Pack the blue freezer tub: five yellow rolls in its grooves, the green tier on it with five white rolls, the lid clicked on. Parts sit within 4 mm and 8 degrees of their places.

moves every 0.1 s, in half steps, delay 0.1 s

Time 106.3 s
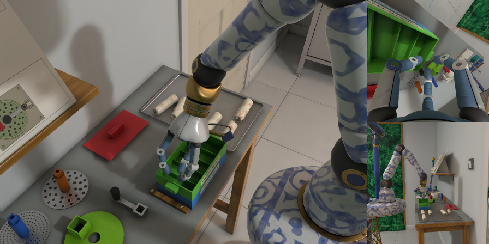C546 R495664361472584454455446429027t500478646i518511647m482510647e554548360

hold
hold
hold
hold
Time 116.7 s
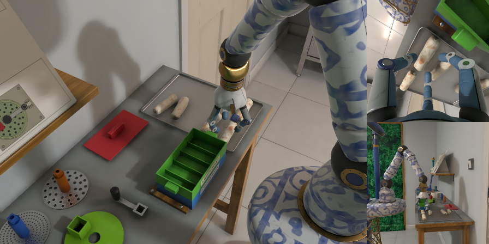C546 R529678412500600500412500548050t500467646i529517647m472517647e551551367

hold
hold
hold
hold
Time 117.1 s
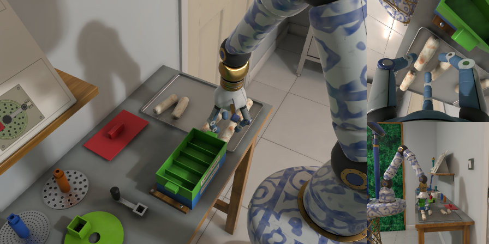C546 R529678412500600500412500548050t500467646i529517647m472517647e551551367

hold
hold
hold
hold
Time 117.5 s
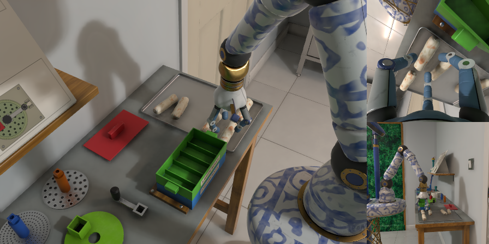C546 R529678412500600500412500548050t500467646i529517647m472517647e551551367

R500516500
R500532500
R501536502
R502528501
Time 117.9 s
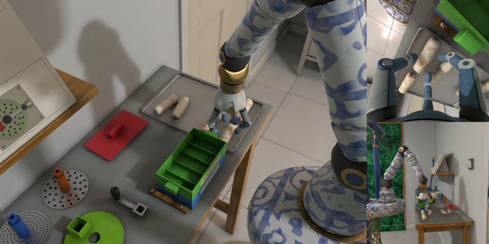C546 R529682412500600500412500548050t500467646i529517647m472517647e549553370

R502516499
hold
hold
hold
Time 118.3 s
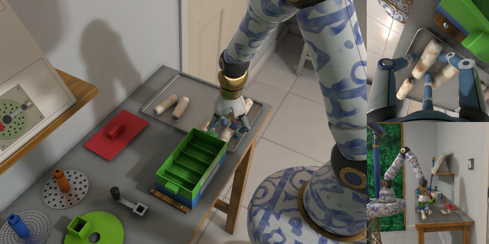C546 R530685412500600500412500548050t500467646i529517647m472517647e548554372

R500500500
Rt500502500i497498500m502498500
Rt500508500i492495500m507496500
Rt500507500i495497500m505497500
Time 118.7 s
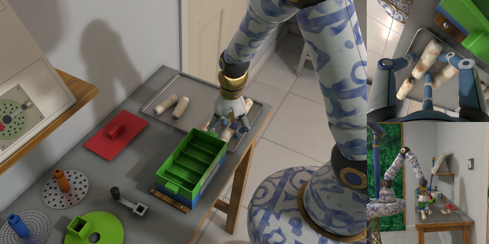C546 R530685412500600500412500548048t500468646i527516647m472516647e548554372

Rt500503499i495497498m505497498
Rt500502499i496497498m504497498
Rt500504499i495497499m505497499
Rt500505499i497498500m503498500
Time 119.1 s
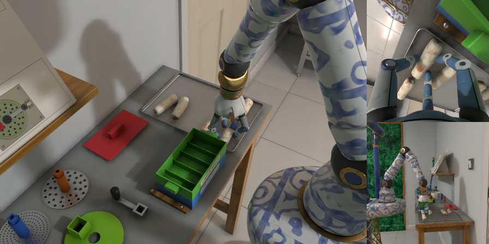C546 R530685412500600500412500548037t500472646i522513646m478513646e548554372

R500498500
R500492500i499497499
R500472500m501497499
R500444500t500503499i498498499m502498499
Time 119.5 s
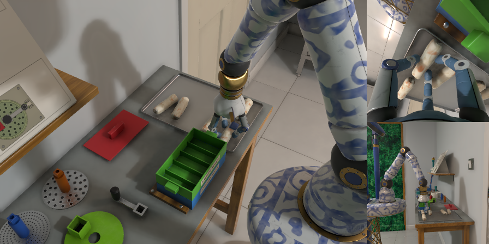C546 R530684412500600500412500548034t500474646i521512646m479513646e549553370

R499414498
R496396495501496502500
R482410472502478508500
R464432446506458513500
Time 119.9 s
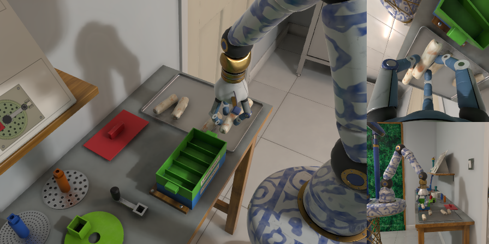C546 R529666411498600501411498545034t500474646i520512646m480512646e560546359

R454456432505446517500
R456474431504440522500
R457484433500438523500
R457488433498438523500
